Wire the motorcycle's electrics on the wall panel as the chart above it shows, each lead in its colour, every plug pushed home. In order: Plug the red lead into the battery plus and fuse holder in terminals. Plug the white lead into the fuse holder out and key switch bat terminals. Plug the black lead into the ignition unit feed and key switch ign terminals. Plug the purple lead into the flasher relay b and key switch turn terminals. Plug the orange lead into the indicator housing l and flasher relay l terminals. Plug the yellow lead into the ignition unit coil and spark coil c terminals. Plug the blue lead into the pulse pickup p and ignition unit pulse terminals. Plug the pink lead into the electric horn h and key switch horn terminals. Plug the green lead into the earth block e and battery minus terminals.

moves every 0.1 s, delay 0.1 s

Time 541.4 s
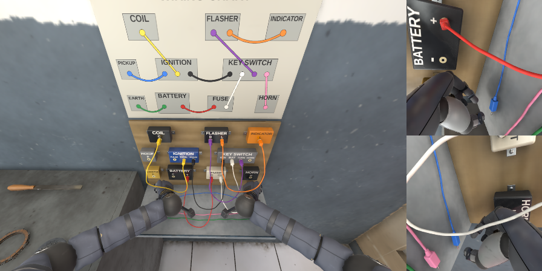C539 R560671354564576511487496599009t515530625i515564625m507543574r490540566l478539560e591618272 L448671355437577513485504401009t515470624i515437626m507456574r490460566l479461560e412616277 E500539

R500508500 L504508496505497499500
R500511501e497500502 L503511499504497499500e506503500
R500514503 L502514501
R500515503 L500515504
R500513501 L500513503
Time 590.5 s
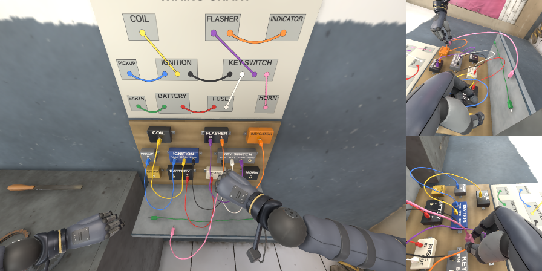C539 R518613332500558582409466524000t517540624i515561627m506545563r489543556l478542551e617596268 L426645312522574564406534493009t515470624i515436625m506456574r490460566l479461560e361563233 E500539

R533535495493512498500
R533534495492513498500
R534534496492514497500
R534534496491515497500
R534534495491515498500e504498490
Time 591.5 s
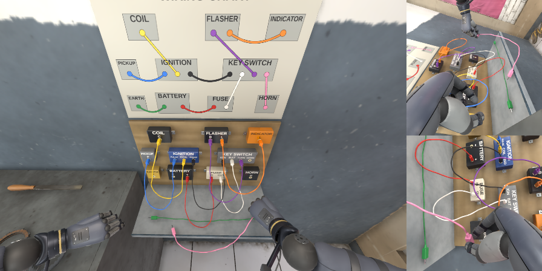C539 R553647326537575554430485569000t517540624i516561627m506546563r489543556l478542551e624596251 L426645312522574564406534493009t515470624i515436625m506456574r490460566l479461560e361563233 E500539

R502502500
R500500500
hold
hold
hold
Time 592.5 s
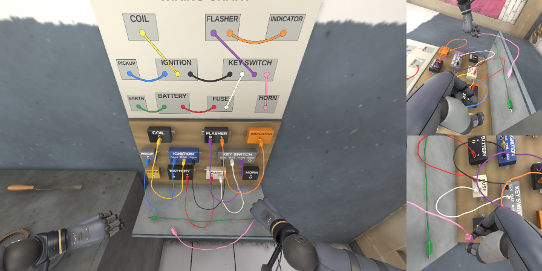C539 R554648326538576553431486571000t517539624i515560627m506546563r489543556l478542551e624596251 L426645312522574564406534493009t515470624i515436625m506456574r490460566l479461560e361563233 E500539

hold
hold
hold
hold
hold
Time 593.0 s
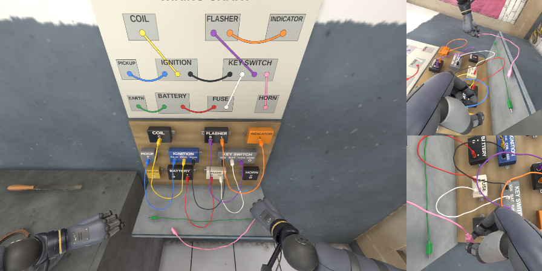C539 R554648326538576553431486571000t517539624i515560627m506546563r489543556l478542551e624596251 L426645312522574564406534493009t515470624i515436625m506456574r490460566l479461560e361563233 E500539

hold
hold
hold
hold
hold
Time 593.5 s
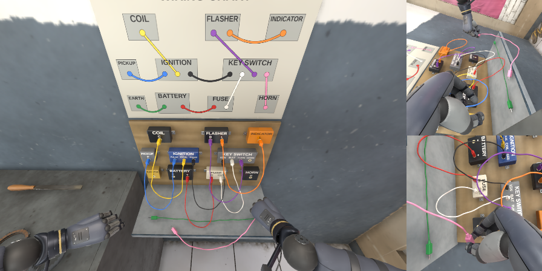C539 R554648326538576553431486571000t517539624i515560627m506546563r489543556l478542551e624596251 L426645312522574564406534493009t515470624i515436625m506456574r490460566l479461560e361563233 E500539

hold
hold
hold
hold
hold
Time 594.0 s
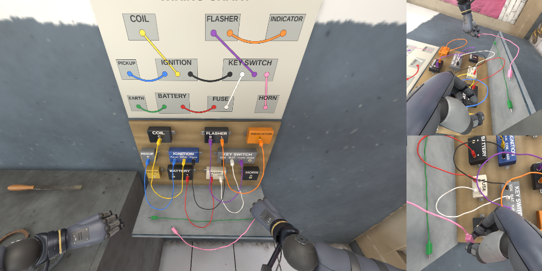C539 R554648326538576553431486571000t517539624i515560627m506546563r489543556l478542551e624596251 L426645312522574564406534493009t515470624i515436625m506456574r490460566l479461560e361563233 E500539

hold
hold
hold
hold
hold
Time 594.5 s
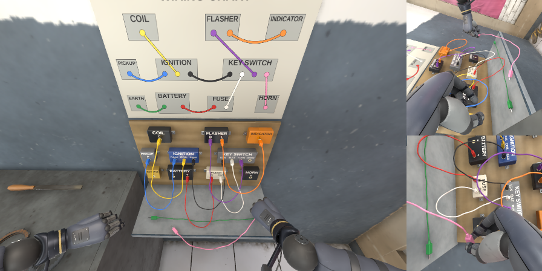C539 R554648326538576553431486571000t517539624i515560627m506546563r489543556l478542551e624596251 L426645312522574564406534493009t515470624i515436625m506456574r490460566l479461560e361563233 E500539

hold
hold
L500502500500500503500
L501504500499499506500
L502506499499499510500
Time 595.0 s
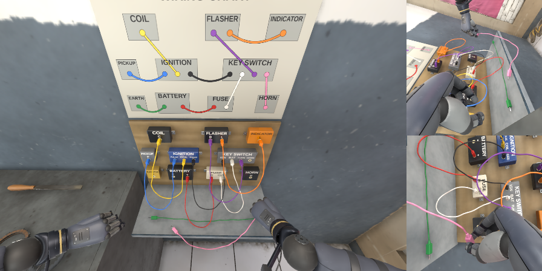C539 R554648326538576553431486571000t517539624i515560627m506546563r489543556l478542551e624596251 L426646312520575563405531493009t515470624i515436625m506456574r490460566l479461560e361563233 E500539

L502507500498499513500
L503506500498499512500
L503505500499499508500
L503504500500499505500
L503503501500498504500
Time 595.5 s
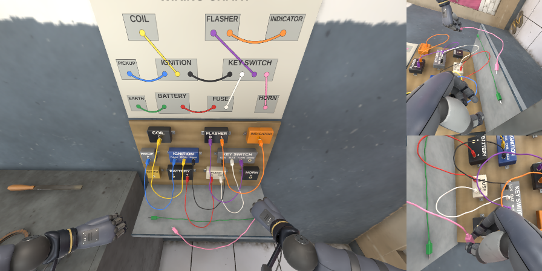C539 R554648326538576553431486571000t517539624i515560627m506546563r489543556l478542551e624596251 L426649312504579562401513490009t515470624i515436625m506456574r490460566l479461560e361564234 E500539

L504503501499498504500
L504503501499499504500
L504503502500499504500
L511506503499496504500e501504514
L518509504499494505500
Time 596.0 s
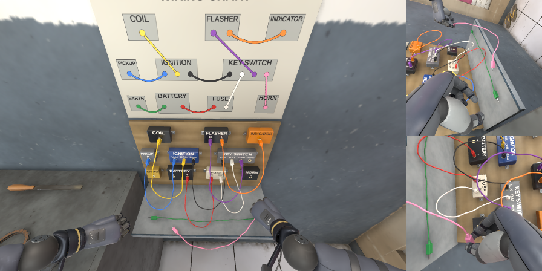C539 R554648326538576553431486571000t517539624i515560627m506546563r489543556l478542551e624596250 L428651313497579561401506487009t515470624i515436625m506456574r490460566l479461560e361564237 E500539

L523511506499493506500
L531515507498491506500
L539517510497488505500
L546519511498486505500
L547519512498485506500e535553539
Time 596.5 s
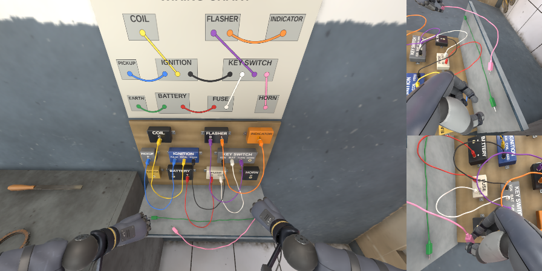C539 R554648326538576553431486571000t517539624i515560627m506546563r489543556l478542551e624596251 L444659317479580556405496470009t515470624i515436625m506456574r490460566l479461560e366578250 E500539

L545519512499485505500e541551536
L542518511499485504500e545547530
L536516508501484502500e543542519
L529513505503484500500
L521511502505484497500
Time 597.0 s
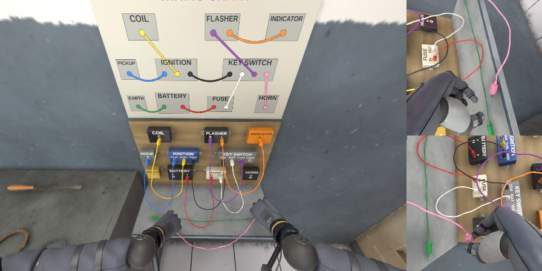C539 R554648326538576553431486571000t517539624i515560627m506546563r489543556l478542551e624596250 L464668322459578547417490445009t515470624i515436625m506456574r490460566l479461560e387604267 E500539

L516508500507485496500
L511506499506488497500
L508504499504492498500
L504502500502496499500
L502501501501498499500
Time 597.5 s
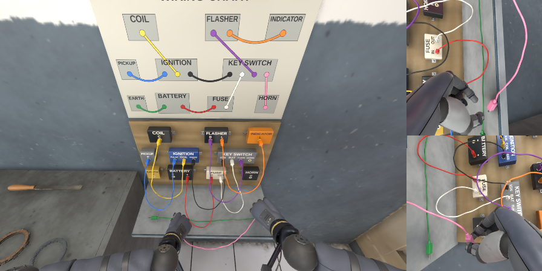C539 R554648326538576553431486571000t517539624i515560627m506546563r489543556l478542551e624596251 L471672322453577544431499428009t515470624i515436625m506456574r490460566l479461560e400616265 E500539

hold
hold
hold
Rt501517493i503482494
L499500499
L499499498
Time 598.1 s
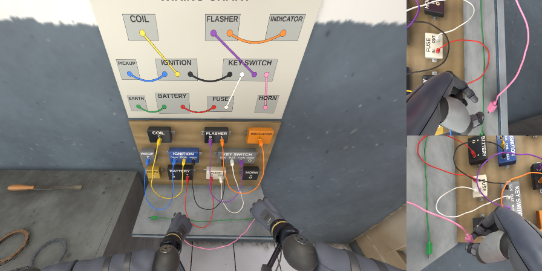C539 R554648326538576553431486571000t517539624i515560627m506546563r489543556l478542551e624596251 L471672322453577544432500427009t515470624i515436625m506456574r490460566l479461560e400617265 E500539

L499498497
L500498497
hold
hold
hold
L500505501500499500500
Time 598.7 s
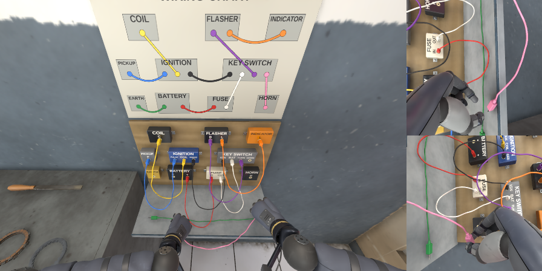C539 R554648326538576553431486571000t517540624i515561627m506546563r489543556l478542551e624596251 L471671321453577544432500427009t515470624i515436625m506456574r490460566l479461560e400616264 E500539

L500511501500498500500
L500516501500498500500
L500517501500498500500
L502514502
L503509503e505502504
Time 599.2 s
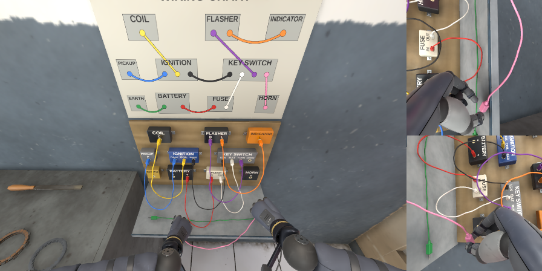C539 R554648326538576553431486571000t517540624i515561627m506546563r489543556l478542551e624596251 L471677322452577542434500425009t515470624i515436625m506456574r490460566l479461560e402619263 E500539

L503505504
L504503504
L504502504t502501500
L503502503
Lt501500500
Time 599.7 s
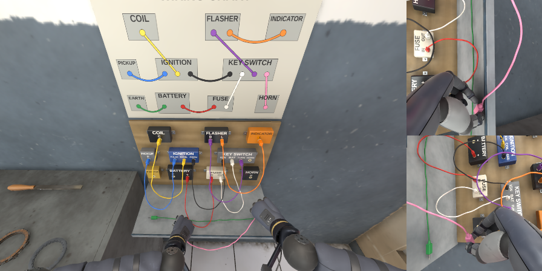C539 R554648326538576553431486571000t517540624i515561627m506546563r489543556l478542551e624596251 L473680324452577542434500425008t514470624i515438625m506456574r490460566l479461560e405619265 E500539

Li499497501
Li499496501
Li499495501
hold
Lt501496500i500500501
Lt501495500i500502501
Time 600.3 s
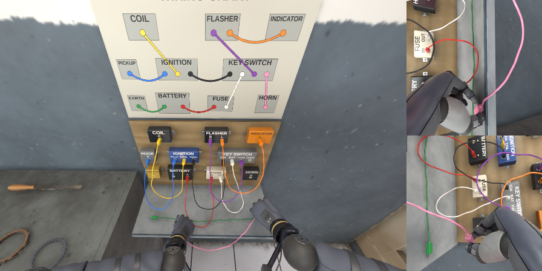C539 R554648326538576553431486571000t517540624i515561627m506546563r489543556l478542551e624596251 L473680324452577542434500425009t514471624i515438625m506456574r490460566l479461560e405619266 E500539

Li500503500
Lt500496500i500505500
Lt500496500i501505500
Lt500496500
Lt501497499i501504498
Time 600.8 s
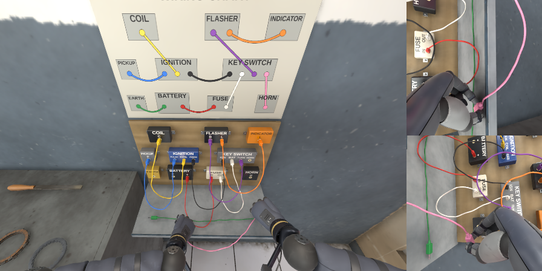C539 R554648326538576553431486571000t517540624i515561627m506546563r489543556l478542551e624596251 L474679324452577543434501425003t515466624i516441626m506456574r490460566l479461560e405619265 E500539

Lt501492497i502509496m500500498r500500498l500499498
Lt502487495i503514494m500500497r500500497l501500497
Li502515495l501500497
Lt501489496m500500497r500500497l501500497
Lm500500497r500500497
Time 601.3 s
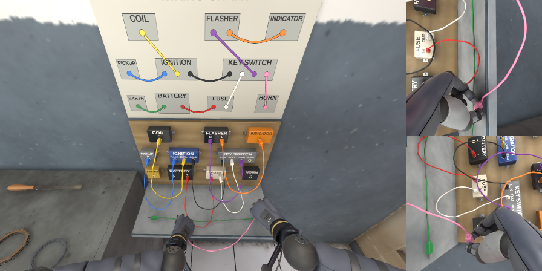C539 R554648326538576553431486571000t517540624i515561627m506546563r489543556l478542551e624596251 L474680324452577543434501425000t515463623i516441625m506456572r490460564l479461557e405619265 E500539

Lm500500497l500500498
Lm500500497r500500497l500500498
hold
L498502499m500500497r500499497l500499498
L498498498
R500499500 L499493497m500500497r500499498l500499498
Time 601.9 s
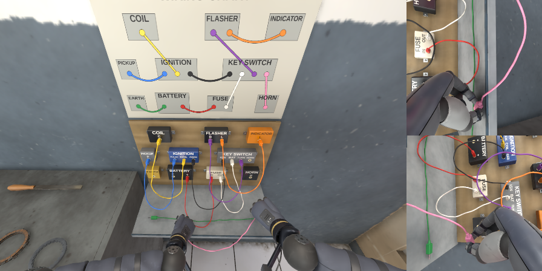C539 R554648326538576553431486571000t517540624i515561627m506546563r489543556l478542551e624596251 L474679324452577543434501425000t515463623i516441626m507456567r490460559l479460553e405619265 E500539

R502497499500499500500 L503485493500502500500t500491497i502512495m500500497r500499498
R506494497501497501500 L509480488501504499500t500495499i501507498l500499499
R512491496502494503500 L519479482502508497500t500496499i501506498r499498499
R515490495503491505500 L527479480502511496500m500500501r499499500l500499501
R516491496503489506500 L535476485502513495500r500499501e506499507
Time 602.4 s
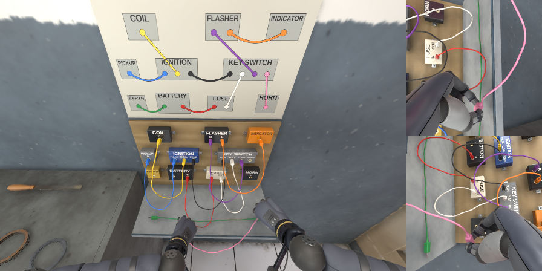C539 R556646325535576556428484567000t517540624i515561627m506546563r489543556l478542551e628591248 L478672319457577546429503429002t515465624i516442625m507455563r490458556l478459551e404619264 E500539

R514494498503488506500 L541474493502513495500i501505498e511499514
R513496501502489505500 L544472499502514494500e515499517
R512498501502490505500 L545471501502515494500e517498518
R511498501503490505500 L545470502502515494500e518497520
R511499501503490505500 L544469503503514494500e520495522
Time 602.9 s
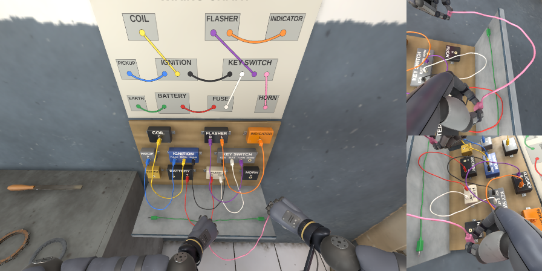C539 R563643325515575564418473551000t517540624i515561627m506546563r489543556l478542551e635575242 L500658316477578558415512449002t515465624i516442625m507455565r490457557l478458552e409619271 E500539

R509500502502491504500 L542469503503513495500
R508502504502491504500 L538468504502513495500
R507504506502492504500 L532470505501511495500
R506507507502494503500 L527471506501509496500t501495499l501501500
R504507507502495503500 L524472506501508497500
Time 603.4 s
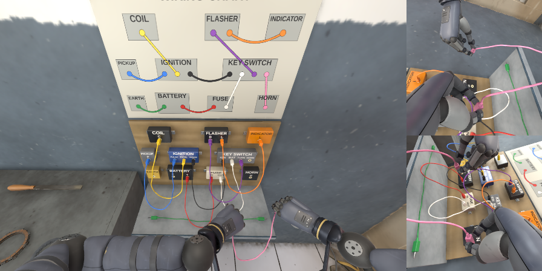C539 R567643326498573569413465535000t517540624i515561627m506546563r489543556l478542551e636572238 L522642318499577564407522471002t515465624i516442625m507455565r490457557l478458552e419615282 E500539

R504508509502494504500 L526469508502510496500m500500501e513483522
R504510512502492504500 L529465511502511495500e513479525
R503513516501492504500 L526468518502511495500
R502516519501494503500e494510523 L520476526501510496500
R500517522501496502500e492512526 L513486534501509497500t501493498i501507498
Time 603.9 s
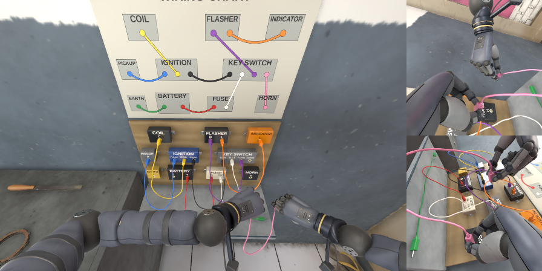C539 R569648333486570570412458523000t517540624i515561627m506546563r489543556l478542551e634576243 L537625324516574565405530489002t515465624i516442625m507455565r490457557l479459552e426606294 E500539

R498518526500497501500e490513529 L507494541501507497500t501492497i501508497m500500499l500499500
R497517529500498501500e489512530 L506501545501505497500t501490497i501510497m500500498r499500499l500499499
R498514530500499500500e488509531 L508505545501503498500t501489496i502511496
R499512530e487506530 L511508542500502499500t501488496i502512496
R499511528e487504528 L512509538t501487496i502513495m500500499r500499499
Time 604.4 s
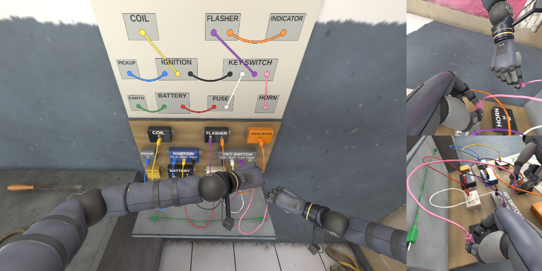C539 R568657346480569570412456518000t517540624i515561627m506546563r489543556l478542551e629581259 L543622345526572564406534500001t515465624i516442625m507455564r490457557l478458552e428595302 E500539

R499508522e489503524 L509508529t501488496
R499505515t501516494e492502516 L506505520
R499502508 L502502510t501490497i502511496
Lt501494498i501507498
Lt501496499i501505499
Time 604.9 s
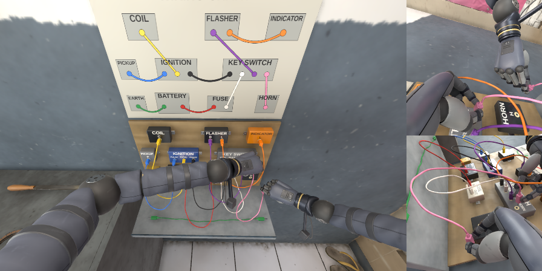C539 R567661357480569570412456518000t517540624i515561627m506546563r489543556l478542551e624583269 L547626359527572563406534501001t515464624i516443625m507455563r490457556l478458551e435589306 E500539

L500499500m500500501r500501501l500500501
Lt500495499i501506498
Lm500500502
hold
hold
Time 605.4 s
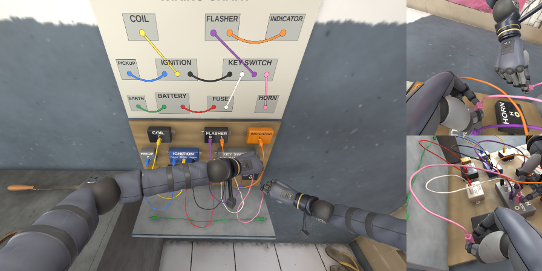C539 R568661357480569570412456519000t517540624i515561627m506546563r489543556l478542551e624583269 L547626359527572563406534501002t515466624i516442625m507455564r490458557l478458552e435589306 E500539

hold
hold
hold
hold
L500500504499496500500
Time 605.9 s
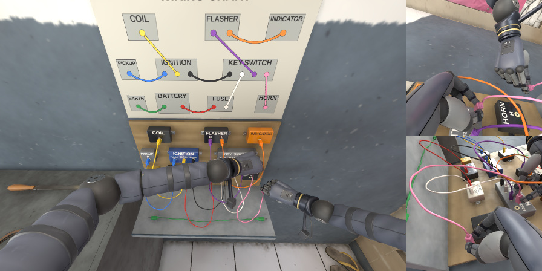C539 R568661357480569570412456518000t517540624i515561627m506546563r489543556l478542551e624583269 L547626359527572564406534501002t515466624i516442625m507455565r490458557l478458552e435590306 E500539

L501500508498492500500
L502500507498492500500
L502499504498495500500
L500499503499497500500
L499499505
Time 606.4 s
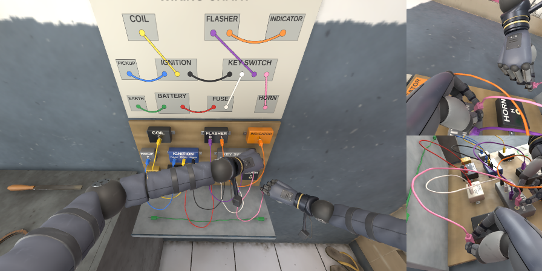C539 R567661357480569570412456519000t517540624i515561627m506546563r489543556l478542551e624583269 L547626362520575563406534490002t515466624i516442625m507455565r490458557l478458552e438592305 E500539

L499500506
L500500506
Lt501493498i501506498r500500501l501501501
Lt500492498i501508498m500500499r500499500l501500500
Lt500490497i501509497
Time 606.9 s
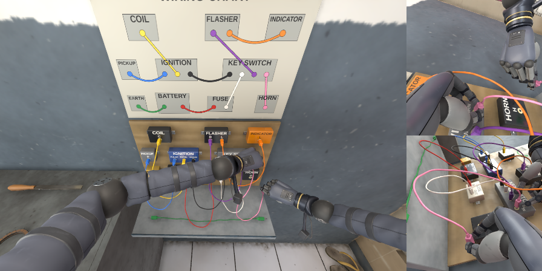C539 R568661357480569570412456518000t517540624i515561627m506546563r489543556l478542551e624583270 L547626364520575564407534490002t516466624i516443625m507455565r490458558l478459553e439592306 E500539

L498501503t500489497i501511497m500500498r500499498l500500499
Lt501484495i503515494m500500499r500500499l500500499
L497501506t502475490i504524489
L496501509t503470486i505529485
L496501511
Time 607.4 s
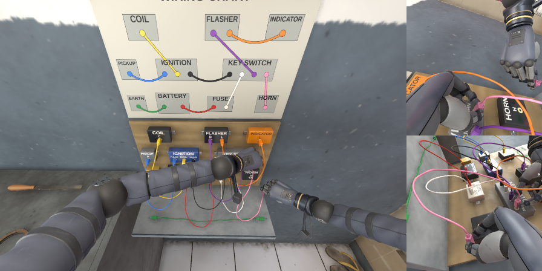C538 R568661357480569570412456518000t517540624i515561627m506546563r489543556l478542551e624583270 L547626364520575564407534490000t516465624i518444625m507455563r490457557l478458551e439592306 E500539

L497501511r500500499
L496502513
L496502514t503471487i504529485
L495503514
L495504514
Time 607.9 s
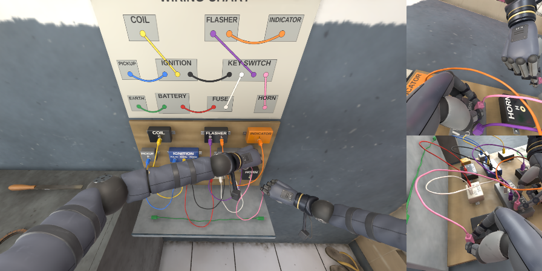C538 R568661357480569570412456518000t517540624i515561627m506546563r489543556l478542551e624583270 L547625367521574563407534490000t516464624i517444625m507455563r490457556l478458551e440590308 E500539

hold
R500501502
hold
hold
R495500503500498500500
R490497504500496500500
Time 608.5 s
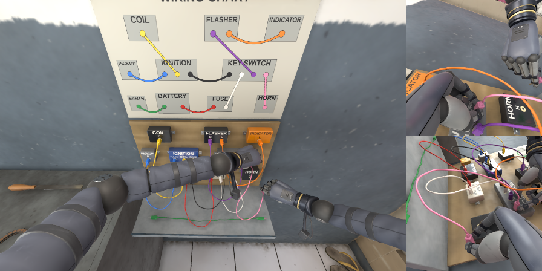C538 R568661357480569570412456518000t517540624i515561627m506546563r489543556l478542551e624583270 L547626368521575563407535491000t516464624i517444625m507455563r490457556l478458551e440589308 E500539

R485494505500493500500e496490514
R481492506499491500500e494487520
R479490508499491500500e492486523
R479491508499492500500e491485523
R483493508500494500500e491486520
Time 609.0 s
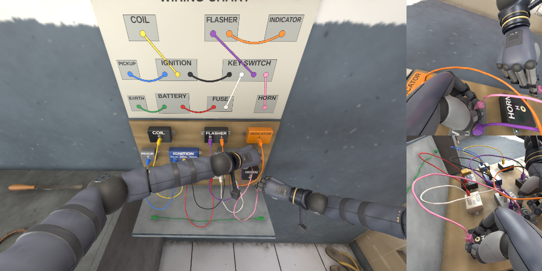C538 R559657359472569567410456507000t517540624i515561627m506546563r489543556l478542551e621579278 L547625368521575563407535491000t516464624i517444625m507455563r490457556l478458551e440589308 E500539

R488496506500496500500e493490514
R494498504
R498500503499499500500
hold
R499502503
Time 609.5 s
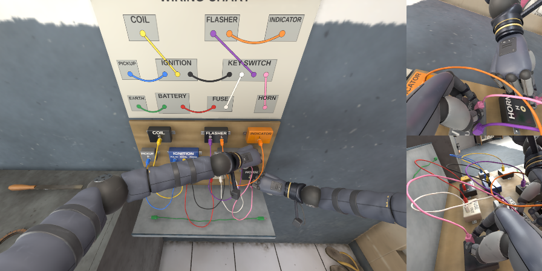C538 R554654360467568565410456501000t517540624i515561627m506546563r489543556l478542551e618574284 L547625368521575563407535491000t516464624i517444625m507455563r490457556l478458551e440589308 E500539

hold
hold
R500503505500499500500
R500504507500498500500e493496510
R500504509500497500500e490493514
